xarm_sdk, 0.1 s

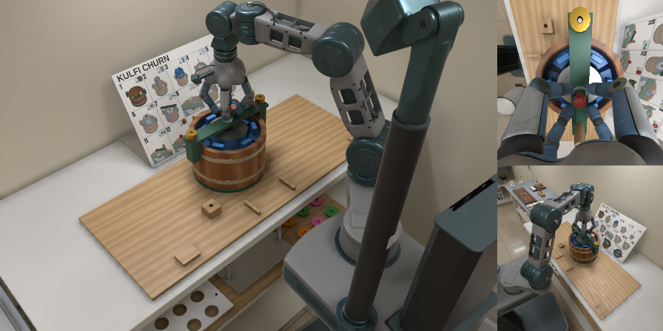R 553 64 233, 0 0 -100, 77 -64 0, 44, tips 0 -31 157, 31 0 157, 0 32 157, -31 0 157. Base. Camera -372 686 1039, 59 -44 -68, -60 -80 0
arm.set_servo_cartesian([553.3, 64.2, 232.5, 179.9, -0.1, 50.3])
arm.set_gripper_position(232)
arm.move_thumb(0.0, -31.1, 157.2)
arm.move_index(31.2, 0.0, 157.4)
arm.move_middle(0.0, 31.6, 157.2)
arm.move_ring(-31.1, 0.0, 157.1)
base.move(0.0, 0.0, 0.0)

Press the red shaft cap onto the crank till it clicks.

arm.set_servo_cartesian([553.3, 64.3, 235.5, 179.9, -0.2, 50.3])
arm.set_gripper_position(230)
arm.move_thumb(0.0, -31.0, 157.3)
arm.move_index(31.2, 0.0, 157.5)
arm.move_middle(0.0, 31.4, 157.2)
arm.move_ring(-31.1, 0.0, 156.9)
